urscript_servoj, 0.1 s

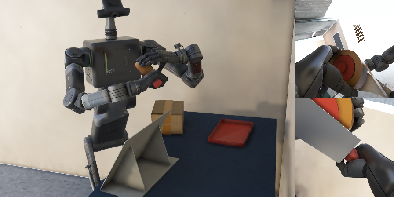R joints 60 16 -36 63 130 -58 -78, 585 22 1204, 17 87 -46, -2 47 88, 0, tips 39 62 104, 20 40 69, 5 39 67, -10 35 64, -23 35 61. L joints 64 22 -35 83 120 -70 -30, 461 -11 1257, -27 -71 -65, -17 70 -69, 96, tips 15 12 122, 22 -110 122, 4 -105 125, -12 -101 122, -28 -100 104. Torso joints 377. Base. Camera 1814 -675 1592, -86 42 -30, 45 89 -4
servoj([1.0534, 0.2815, -0.6230, 1.1081, 2.2654, -1.0066, -1.3590]) # right
rq_move(255) # right
set_thumb([0.039, 0.062, 0.104]) # right
set_index([0.020, 0.040, 0.069]) # right
set_middle([0.005, 0.039, 0.067]) # right
set_ring([-0.010, 0.035, 0.064]) # right
set_little([-0.023, 0.035, 0.061]) # right
servoj([1.1216, 0.3861, -0.6079, 1.4501, 2.0914, -1.2201, -0.5219]) # left
rq_move(0) # left
set_thumb([0.015, 0.012, 0.122]) # left
set_index([0.022, -0.110, 0.122]) # left
set_middle([0.004, -0.105, 0.125]) # left
set_ring([-0.012, -0.101, 0.122]) # left
set_little([-0.028, -0.100, 0.104]) # left
set_torso([0.377])
set_base([0.000, 0.000, 0.0000])

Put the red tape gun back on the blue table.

servoj([1.0505, 0.2865, -0.6286, 1.1198, 2.2585, -0.9865, -1.3428]) # right
rq_move(214) # right
set_thumb([0.025, 0.013, 0.127]) # right
set_index([0.021, 0.065, 0.123]) # right
set_middle([0.004, 0.062, 0.115]) # right
set_ring([-0.011, 0.044, 0.102]) # right
set_little([-0.022, 0.034, 0.079]) # right
servoj([1.1162, 0.3883, -0.6041, 1.4618, 2.0905, -1.2058, -0.5153]) # left
rq_move(12) # left
set_thumb([0.016, -0.007, 0.125]) # left
set_index([0.021, -0.086, 0.128]) # left
set_middle([0.004, -0.087, 0.126]) # left
set_little([-0.028, -0.101, 0.105]) # left
set_base([0.000, 0.000, -0.0002])
